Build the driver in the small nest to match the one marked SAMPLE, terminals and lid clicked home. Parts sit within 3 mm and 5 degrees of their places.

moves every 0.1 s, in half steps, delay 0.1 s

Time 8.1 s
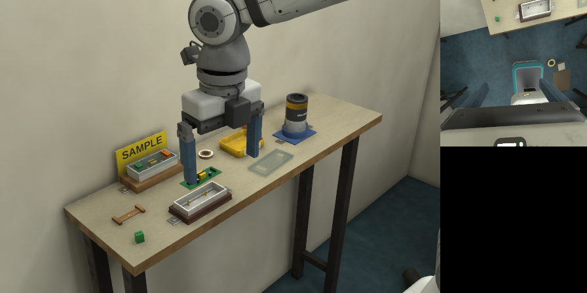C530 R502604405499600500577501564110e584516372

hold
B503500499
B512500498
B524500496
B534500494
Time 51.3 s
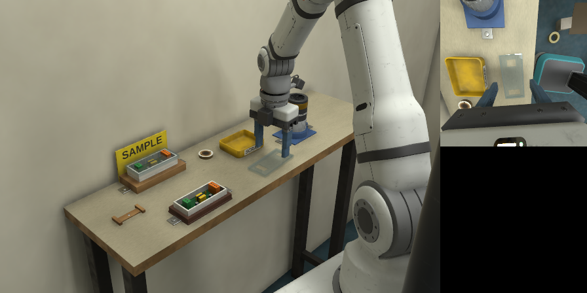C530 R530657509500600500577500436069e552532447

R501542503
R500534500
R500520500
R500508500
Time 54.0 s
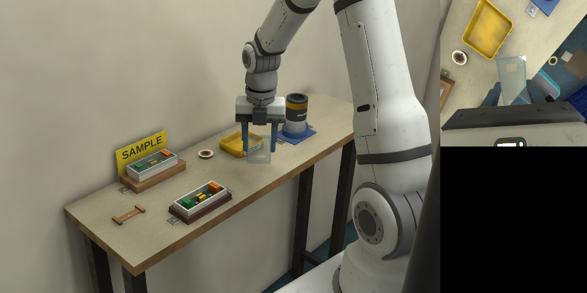C530 R521651499500600500600500498054e550528439

R468500468499436502500
R470500467500436500500
R470500467500436500500
R469498469500436500500
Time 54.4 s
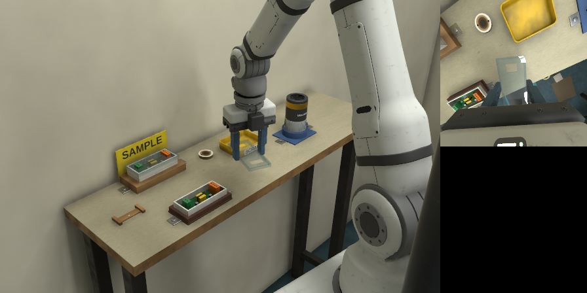C530 R514651492500600500589500545054e547527435

R469498469498436499500
R470500467498436499500
R470500467499436502500
R470500467499436502500
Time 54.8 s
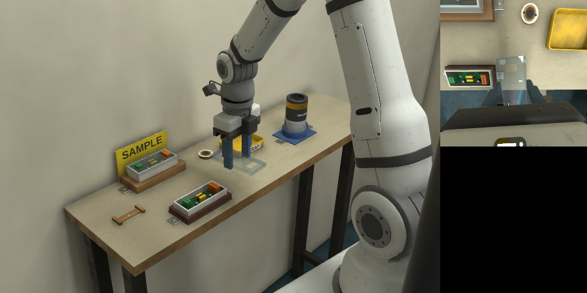C530 R508651486501600500559500581054e545526432

R470500467500436500500
R469500466500436500500
R470498467500436500500
R469498469499436502500
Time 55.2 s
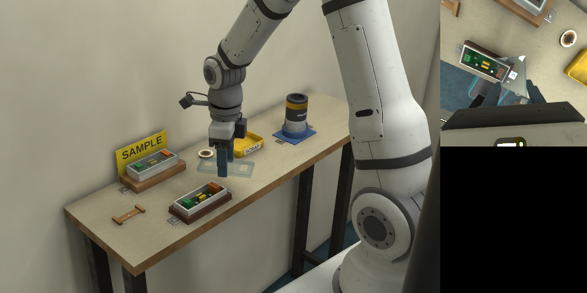C530 R501651478500600500515500599054e542525429

R469500469499436502500
R469500469500436500500
R470500467500436500500
R470500467500438500500
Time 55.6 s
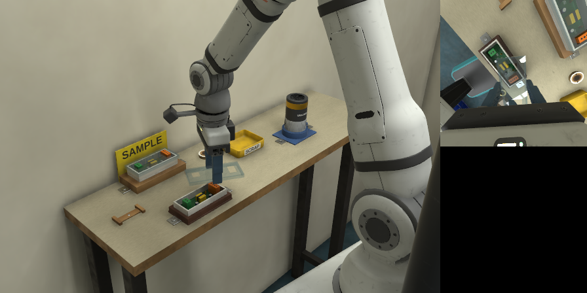C530 R495651472500600500467500594054e540525426

R471502470500440500500
R475508475500450500500
R482520483497466501500
R492524491497480501500
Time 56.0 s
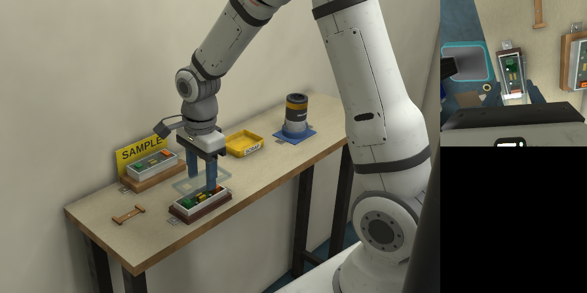C530 R489653466500600500433500574054e537525424

R497522496500492500500
R499514497
R500508500
R502504501500500500500
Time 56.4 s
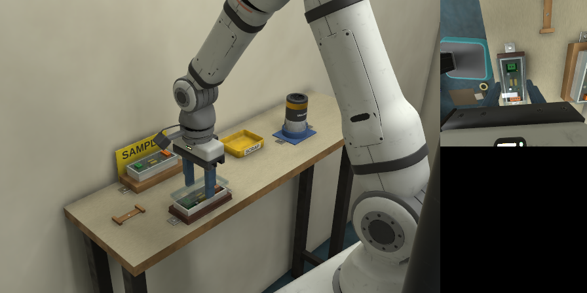C530 R488657465500600500428500570054e534527425

hold
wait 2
R500500500
R501504498
R503508499
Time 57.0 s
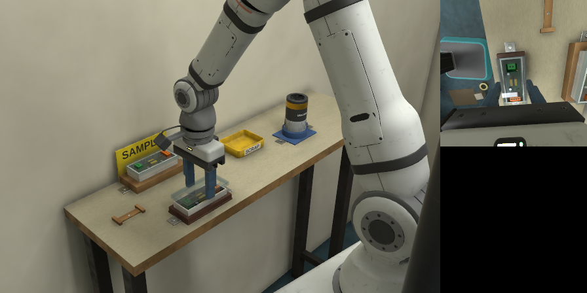C530 R488657465500600500428500570054e534527426

R502512501
R500512500
R500510500
R500510500
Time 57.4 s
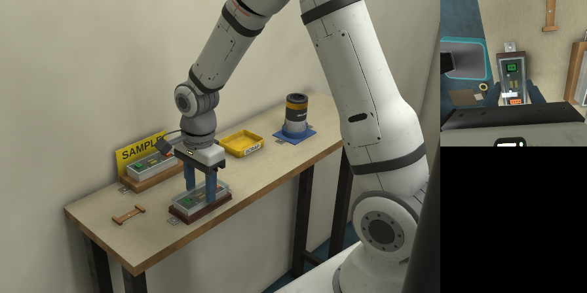C530 R489660465500600500428500570054e533528427

R500510500
R500510500
R500512500
R500516500
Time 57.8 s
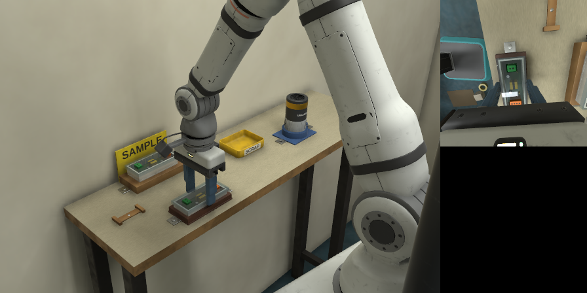C530 R489661465499600500428499570054e532529427

R500520500
R502520501
hold
R499502502500500500500
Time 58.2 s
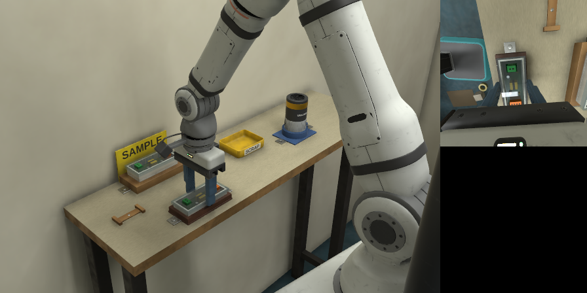C530 R488661465499600500428499570054e532529428

hold
hold
hold
hold
hold
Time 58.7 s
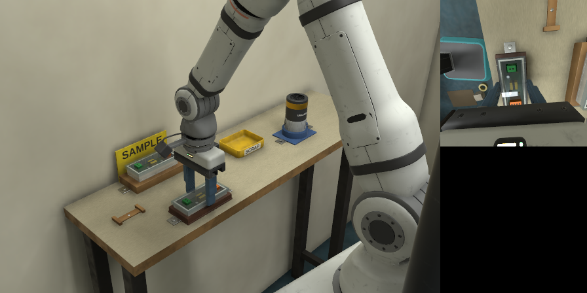C530 R488661465499600500429499570054e532529428

R500500500
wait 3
R500500500500500500510
R500500500500500500509
hold
hold
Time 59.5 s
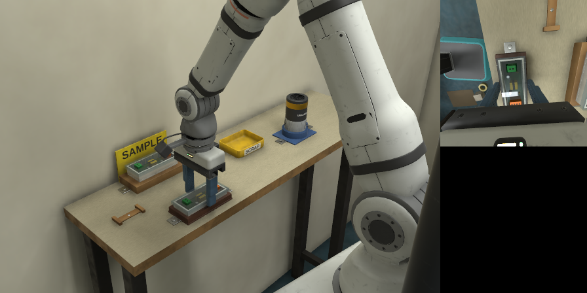C530 R488661465499600500429499570063e532529427

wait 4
R502498501
R502494501
R502486501499500497520
R501468498
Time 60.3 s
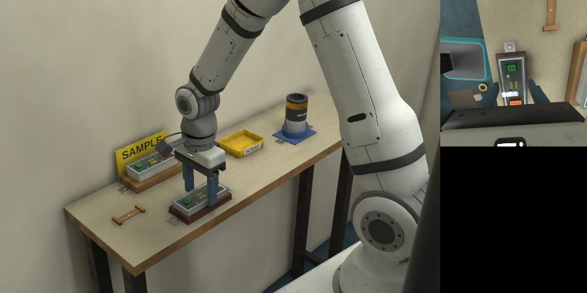C530 R489660465500600500429500570063e532529427

R501446498500500500500
R508432493
R516426484
R521436480
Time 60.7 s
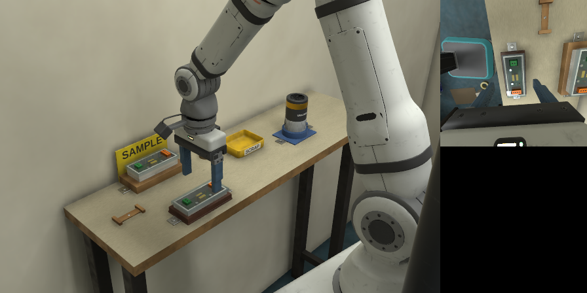C530 R490649464500600500429500570083e538525422

R521448480
R516464484
R510478490
R506490494
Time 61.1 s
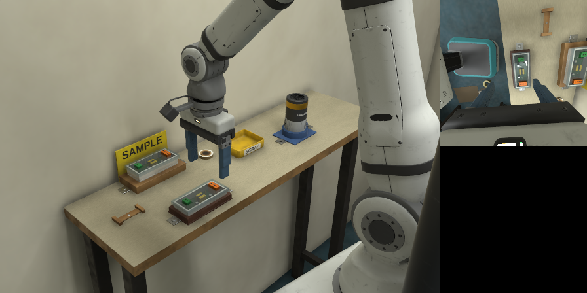C530 R493639460500600500429500570083e547520414

R503496499
hold
hold
hold
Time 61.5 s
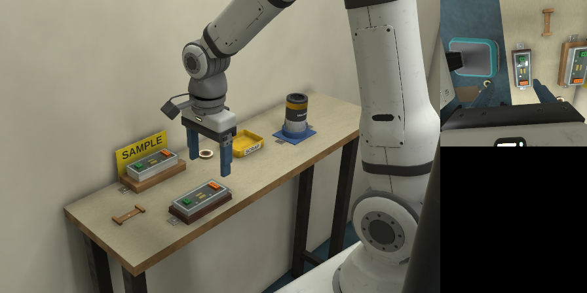C530 R494638460500600500428500570083e549520413

hold
hold
hold
hold
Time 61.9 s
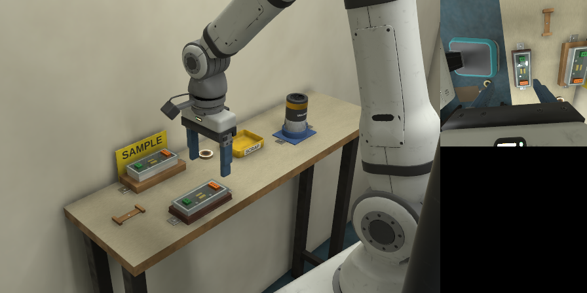C530 R494638460500600500428500570083e548520413

hold
hold
hold
hold
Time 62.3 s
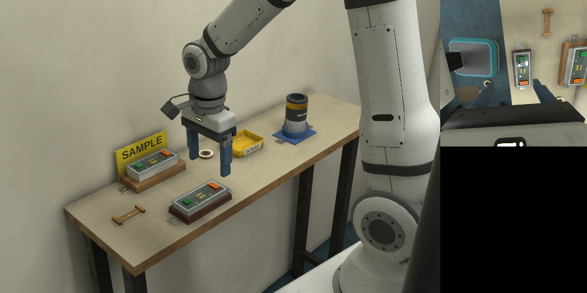C530 R494638460500600500428500570083e548520413

done
